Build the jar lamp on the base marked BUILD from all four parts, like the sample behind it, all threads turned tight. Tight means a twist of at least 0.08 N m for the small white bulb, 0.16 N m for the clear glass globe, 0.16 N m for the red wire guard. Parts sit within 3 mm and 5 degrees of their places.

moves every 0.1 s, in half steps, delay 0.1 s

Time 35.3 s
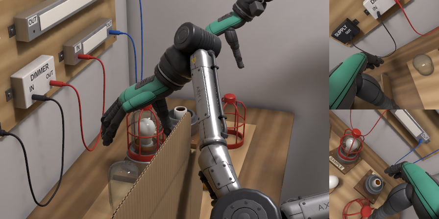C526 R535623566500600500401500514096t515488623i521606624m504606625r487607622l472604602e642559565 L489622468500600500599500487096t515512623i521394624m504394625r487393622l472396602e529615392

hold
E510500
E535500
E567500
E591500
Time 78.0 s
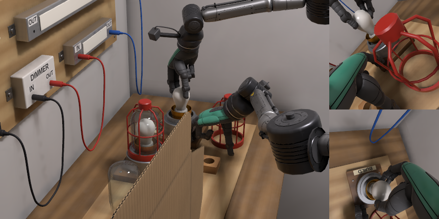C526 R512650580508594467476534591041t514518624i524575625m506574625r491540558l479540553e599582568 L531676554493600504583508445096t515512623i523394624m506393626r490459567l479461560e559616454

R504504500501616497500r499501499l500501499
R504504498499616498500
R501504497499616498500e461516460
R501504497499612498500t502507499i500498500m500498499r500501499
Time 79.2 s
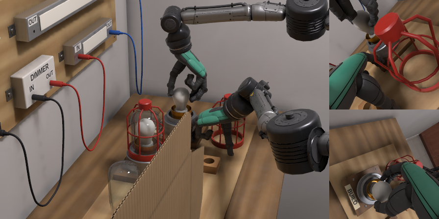C526 R513651580467594493592534520049t514514624i524578625m506578625r490541556l478541551e585588554 L531677554493600504583508445096t515512623i523394624m506393625r490459567l479461560e559616454

Rl501498503
R498502501i500501500r500499503l501499504
Rr500501504
Rr500501504l500501503
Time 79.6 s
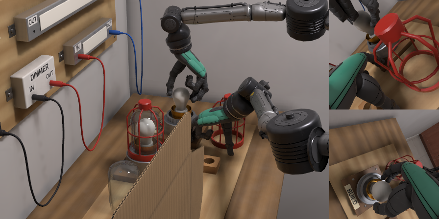C526 R513651580467594492592534520055t514512624i524581625m506582625r490539562l479539556e585588554 L531676554493600504583508445096t515512623i523394624m506394626r490459567l479461560e559616454

Rl500500502 Lm501506501
Rr500500502
R499502503500488500500
R497502503500462500500
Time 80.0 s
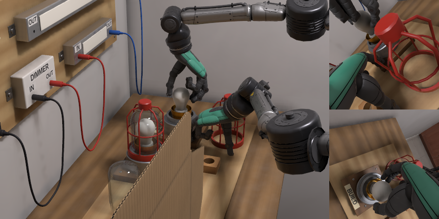C526 R513651580467594492592534520055t514512624i524581625m506582625r490540566l479539559e585588554 L531676554493600504583508445096t515512623i523394624m506394625r490459567l479461560e559616454

R496500506500432500500e522478521
R494500507500408500500
R495500509500394500500
R494500507500388500500e537482534 Lm500506502
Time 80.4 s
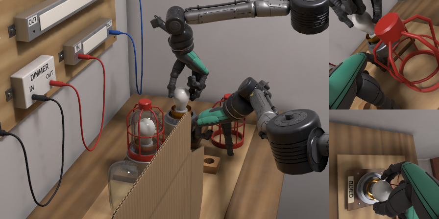C526 R513651580474594478573534559055t514512624i524581625m506582625r490540566l479539559e589585559 L531677554493600504583508445096t515512623i523394624m507394625r490459567l479461560e559616454

R493500505501388502500e534484533
R492502501500390500500e533490527
R492502501500390500500e528498525
R490500502500388500500e529504522
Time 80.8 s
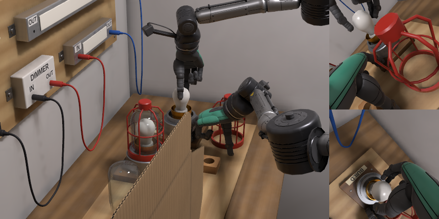C526 R513651580499594466504534594055t514512624i524581625m506582625r490540566l479539559e596582565 L531677554493600504583508445096t515512623i523394624m506393625r490459567l479461560e559616454

R491500499500388500500e526510519
R492502497501390502500e515510515
R494502496498390501500
R496502495500388500500
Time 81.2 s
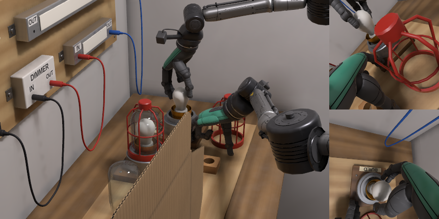C526 R512651580522594474440534573055t514512624i524581625m506582625r490540566l479539559e601583569 L531676554493600504583508445096t515512623i523394624m506394625r490459567l479461560e559616454

R496502495501388502500
R498502496500388500500e488520492
R499502498500398500500t501505500i500495500m500495500
R499502498501420502500t501511500i500489500m500490500
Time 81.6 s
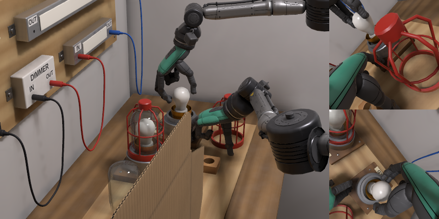C526 R512651580534594503406534494055t514512624i524581625m506582625r490540566l479539559e600588569 L531677554493600504583508445096t515512623i523394624m506394625r490459567l479461560e559616454

Rt501503500i500499500m500499500
R499502503499514498500t500507499i500497500m500498499r500500498l500501498
R498502505499560498500t500507499m500499499r500500497l501500497e515486509
R499504507500590500500i499496500m500497500r500500497l501501497
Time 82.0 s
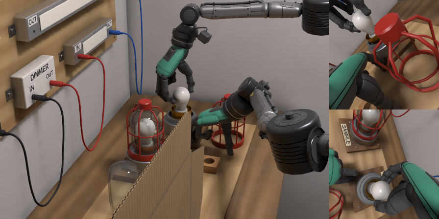C526 R512651580532594512412534468044t515517624i524577625m506577625r490540566l478539559e598590568 L531677554493600504583508445096t515512623i523394624m506394625r490459567l479461560e559616454

R499504507500604500500t501507499i499496500m500497500r500500497l501501498e520476511
R499504507498610501500m500496500r500500497l500500498
R499504507500610500500t501507499r500500497l500500498
R501504508499610498500i500496499r500500497l500500498e494482492
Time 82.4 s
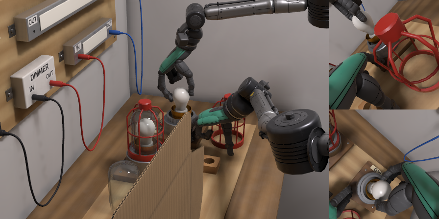C526 R512651580531594488413534535041t514519624i524575625m506575625r490540562l479540556e602585570 L531677554493600504583508445096t515512623i523394624m506394625r490459567l479461560e559616454

R502504506499610498500t502508499r500500497l500501498e483482486
R502504504499610498500
R502504504499610498500
R502504504499610498500r500501499l500501499e468498472
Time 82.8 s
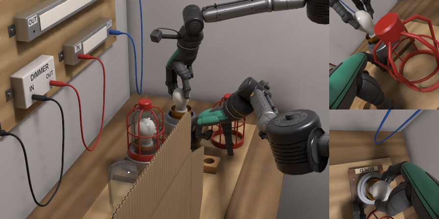C526 R512651580512594468467534588041t514519624i524575625m507575625r490540558l479541553e599582568 L531677554493600504583508445096t515512623i523394624m506393625r490459567l479461560e559616454

R503504501499604498500
R503504501499592498500t506508499r499501499l500501499
R503504501499576498500
R501502502500556500500t506508499r500502499
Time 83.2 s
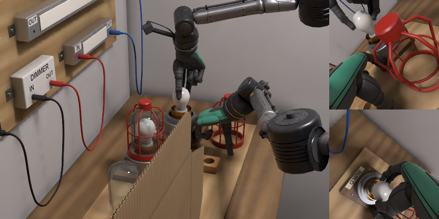C526 R512651580487594469537534586041t512519624i524574625m507575625r490541557l478542552e593583563 L531676554493600504583508444096t515512623i523394624m506394625r490459567l479461560e559616454

R499502503500536500500
R499502503499516498500 Lm500506501
hold
hold
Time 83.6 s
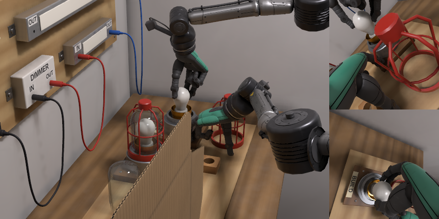C526 R512651580478594474560534573041t514518624i524574625m507575625r490543557l478542552e591584560 L531677554493600504583508445096t515512623i523394624m506394625r490459567l479461560e559616454

R500502500500526500500t504509499i499498500r499500500
R502502499500552500500t504510499m499495498
R502502499499562498500l500500499e482510477 Lm500506502
R500502500499564498500i499496500m499496499r500501499
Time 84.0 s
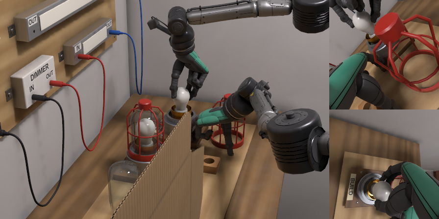C526 R513651580474594478572534560041t514518624i524574625m506575625r490542557l478542552e589585559 L531677554493600504583508444096t515512623i523394624m506393625r490459567l479461560e559616454

R499502503500556500500
R499504503498540501500t508510499
R500504500497522499500
Lm500506503
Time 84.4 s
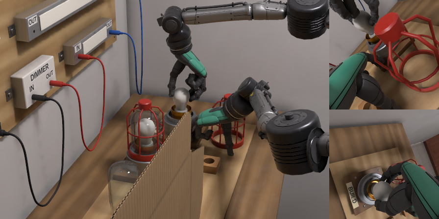C526 R513651580467594490590534528041t514519624i524573626m506575625r490543556l478542551e586588555 L531677554493600504583508444096t515512623i523394624m506393625r490459567l479461560e559616454

hold
R499502503500500500500
hold
hold
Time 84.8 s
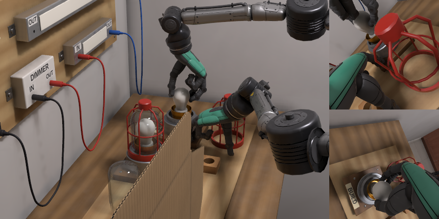C526 R513651580467594491591534525041t514519624i524574626m506575625r490543556l478542551e585588555 L531676554493600504583508444096t515512623i523394624m506393626r490459567l479461560e559616454

Rt504507499i499498499m500497499
Rt501502500i500499500m500499500
Rt500499500i500501500m500501500 Lm501507501
Rt500499500i500501500m500501500
Rt501498500i500502500m500502500
Rt501498500i500503500m500503500
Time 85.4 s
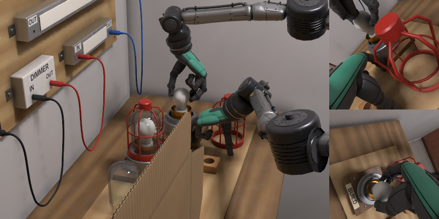C526 R513651580467594491591534525045t514516624i524575626m506576625r490543556l478542551e585588555 L530677554493600504583508445096t515512623i523394624m507394625r490459567l479461560e559616454

Rt501495500i500507500m500506500r500499501l500499501 Lm500506502
Rm500504500r500499502
Rt500497500r500498506l501498505
Rr500499504l501499503
Rm501501500r500499507l501499506
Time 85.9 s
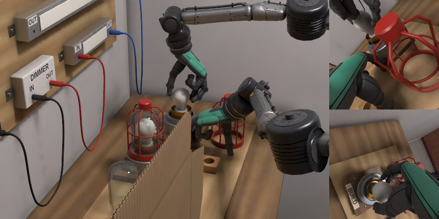C526 R513651580467594491591534524055t515512624i524582626m506581625r490542558l478540553e585588555 L531677554493600504583508445096t515512623i523394624m506394625r490459567l479461560e559616454

Rr500499505
R498498501r500499503l500499504
R498484501r500500502
R500468500t500498500i499503500m500503500r500500501
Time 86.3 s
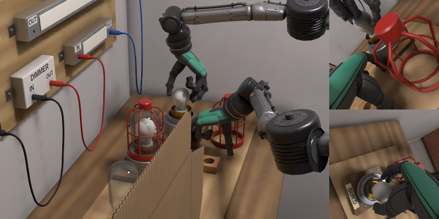C526 R513651580467594491591534525056t515511624i524582625m507582625r490540565l479539559e585588555 L531677554493600504583508445096t515512623i523394624m506394625r490459567l479461560e559616454

R503452486t500492500i499508500m500508500e512464508
R505442465500498500500t500487500i500513500m500513500
R509436440500486500500t500485500i500512500m500514500
R511438419499470498500i500509500
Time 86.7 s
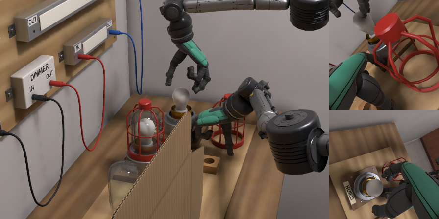C526 R514641576467594491591534525071t514504624i524590626m507590625r490540566l478539560e588581557 L531677554493600504583508445096t515512623i523394624m506394625r490459567l479461560e559616454

R507446405499450498500
R501452395499432498500e511458495
R492460390501416497500
R484466387503404497500
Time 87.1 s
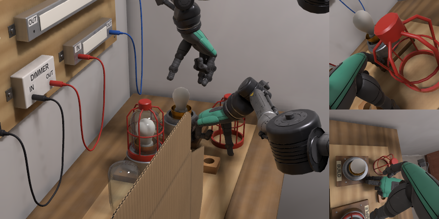C526 R516630559471594482580534550090t514494624i524599626m507599625r490540566l478539560e592571559 L531677554493600504583508445096t515512623i523394624m506394625r490459567l479461560e559616454

R473476386505396496500
R462484386507392497500e471480454
R448494385508388499500e468486446 Lm500506503
R439500389510388502500e466496445
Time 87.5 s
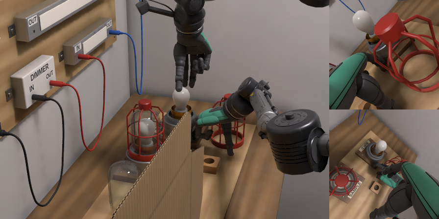C526 R511623530495596471516529594091t514494624i524599626m507599625r490540566l478539560e588567551 L531677554493600504583508445096t515512623i523394624m506394625r490459567l479461560e559616454

R427510396511388504500e463510444
R415518408512388508500e464520446 Lm500507502
R406532423512388512500e468532455
R404546439510390518500e472546471
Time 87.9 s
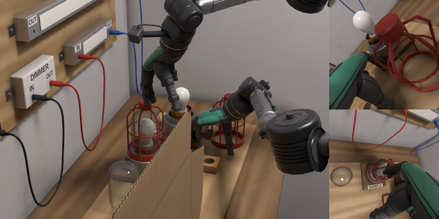C526 R499623510513598482447522582091t514494624i524599626m507599625r490540566l478539560e580568538 L531676554493600504583508445096t515512623i523394624m506393626r490459567l479461560e559616454

R417562459504398520500e481554495 Lm500507501
R439576479502410519500
R461570495499428518500
R481558502498446516500
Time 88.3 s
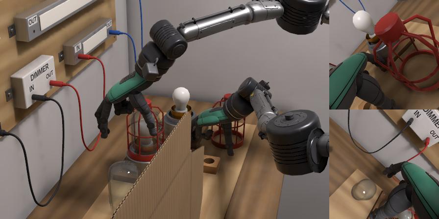C526 R480636497508600500401508511091t514494624i524599626m507599625r490540566l478539560e575579535 L531677554493600504583508444096t515512623i523394624m506394625r490459567l479461560e559616454

R492542506498464512500
R495528504497478508500
R497516503497490503500
Lm500506502
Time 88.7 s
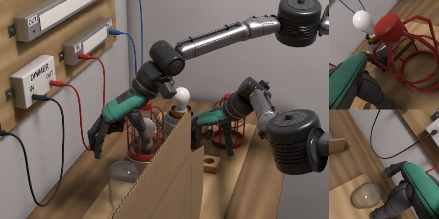C526 R477645497500600501402501482091t514494624i524599626m507599625r490540566l478539560e576587539 L531677554493600504583508444096t515512623i523394624m506394625r490459567l479461560e559616454

hold
hold
R499518503
R500534500
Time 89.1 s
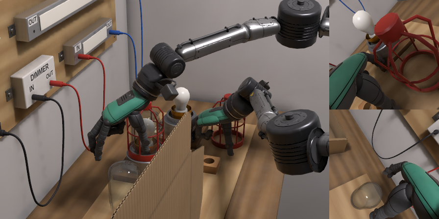C526 R477646497499600500402499479091t514494624i524599626m507599625r490540566l478539560e576588540 L531677554493600504583508444096t515512623i523394624m506393625r490459567l479461560e559616454

R501546497499500498500
R501548497t501503500i500498500m500497500e497514493
R500544500t501509500i500493500m500491500
R498536501t500512500i500489500m500488500
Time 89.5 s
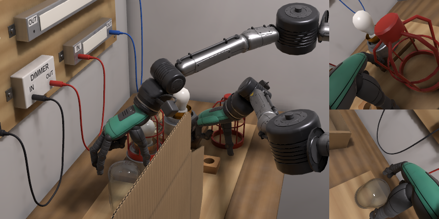C526 R478656496500600500402500479087t515496624i524598626m507597625r490540566l478539560e576592539 L531676554493600504583508444096t515512623i523394624m506394625r490459567l479461560e559616454

R499528503t500512500i500490499m500489500
R497518503t500505500i500497500m500495500
Rt500501500m499500500 Lm501506501
Rt500506500i500498500m500498500r500500499
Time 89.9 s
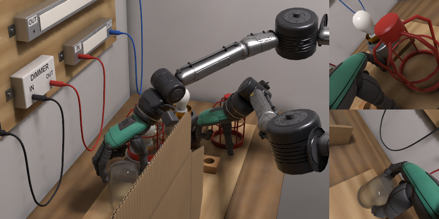C526 R478661496500600500402500479068t515505624i524589625m507588625r490540566l478539560e576594538 L531677554493600504583508444096t515512623i523394624m506393625r490459567l479461560e559616454

Rt500512500i500494500m500494500r500500497l501501498
Rt500516499i500493500m500492499l501501497
R499500503r500500497 Lm500506502
R499486503t500516499i499492500m500491499r500500497l501500498
R499466503r500500497l501500498
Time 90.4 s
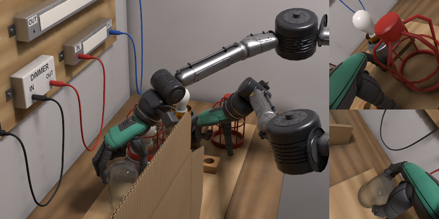C526 R478661496500600500402500479066t515507624i524588625m506587625r490540563l479540557e576594538 L530677554493600504583508445096t515512623i523394624m507393625r490459567l479461560e559616454

R501440502498496501500r500500497l500500498
R505418502498494501500 Lm500506503
R515400504500490500500r500501497l500500498e515454524
R526392510500486500500e521448533
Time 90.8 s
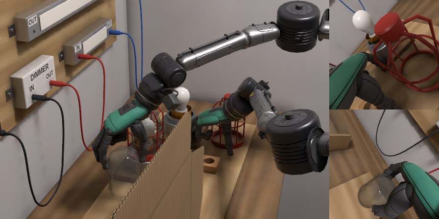C526 R478649496499600500403499477066t515507624i524588625m506587625r490540560l479540554e577590541 L531677554493600504583508445096t515512623i523394624m506394625r490459567l479461560e559616454

R543390519500482500500r500501498l500501498e531450546
R561396530499480498500e546452561
R576414550499480498500r499501499l500501499
R586434568499478498500 Lm500507502
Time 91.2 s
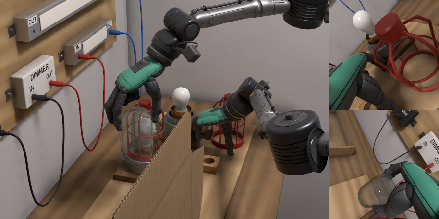C526 R488626500499600500406499465065t515507624i524588625m506587625r490541557l478541552e584578551 L531676554493600504583508444096t515512623i523394624m506393626r490459567l479461560e559616454

R584454588499478498500
R577470602499478498500r500501499l500501499e581508572
R562486615499476498500e575514559 Lm500507501
R549494623499476498500
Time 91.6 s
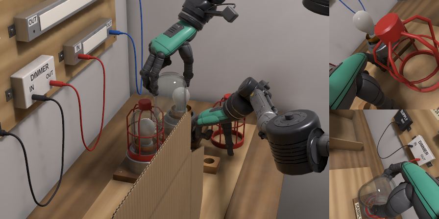C526 R506615517499600500413499451065t515507624i524588625m506587625r490542557l478541552e601577568 L531676554493600504583508445096t515512623i523394624m506394626r490459567l479461560e559616454

R536502628501478497500
R524506631501478497500
R511512632499478498500e510516509
R500514631499478498500e492510497
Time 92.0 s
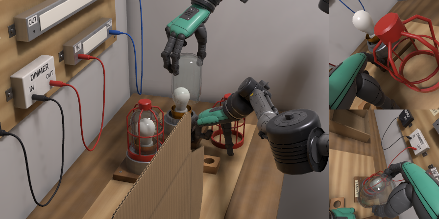C526 R514614541499600500421499438065t515507624i524588625m506587625r490543556l478542551e612583576 L531677554493600504583508444096t515512623i523394624m506394625r490459567l479461560e559616454

R493514621500480500500e473506488
R487518606502482499500
R484516583502484499500
R487520562502488499500 Lm501506502
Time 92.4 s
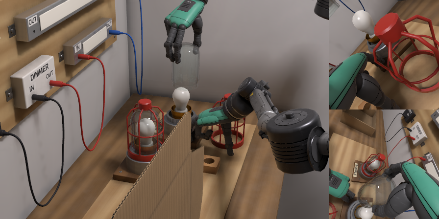C526 R514617570500600499433499425065t515507624i524588625m506587625r490543556l478542551e607584574 L530677554493600504583508444096t515512623i523394624m506394625r490459567l479461560e559616454

R491514539502492499500
R494512522502496499500 Lm501506503
R496508511
R497504503
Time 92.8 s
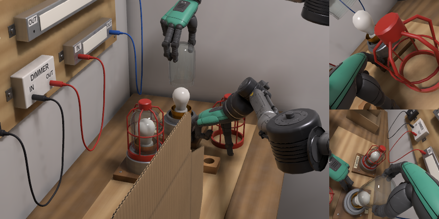C526 R513620579500600499439499421065t515507624i524588625m506587625r490543556l478542551e599585568 L530677554493600504583508445096t515512623i523394624m506394625r490459567l479461560e559616454

hold
hold
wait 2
R497500503 Lm500506501
hold
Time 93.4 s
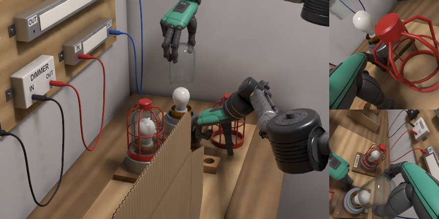C526 R512621580500600500439500421065t515507624i524588625m506587625r490543556l478542551e599585568 L531676554493600504583508445096t515512623i523394624m506394626r490459567l479461560e559616454

hold
hold
R498510501500498500500
R498524501500496500500 Lm500505502
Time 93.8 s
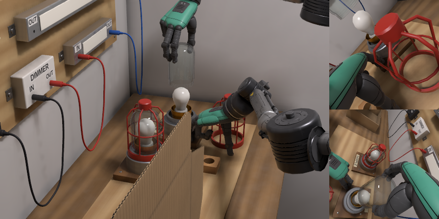C526 R512621580500600500439500421065t515507624i524588625m506587625r490543556l478542551e598585568 L530677554493600504583508445096t515512623i523394624m506394625r490459567l479461560e559616454

R495540498504494498500
R493550494507492495500
R491556489509492492500
R487554486512492493500
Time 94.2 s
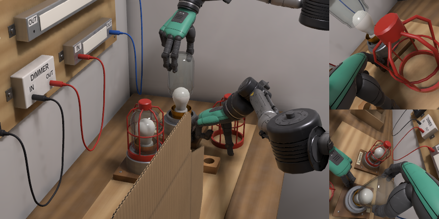C526 R512629579502600503442503419065t515507624i524588625m506587625r490543556l478542551e597588567 L531677554493600504583508445096t515512623i523394624m506393625r490459567l479461560e559616454

R488548488512494493500
R492538491508496494500t502515499r500501500
R498524501
R503516507502500499500
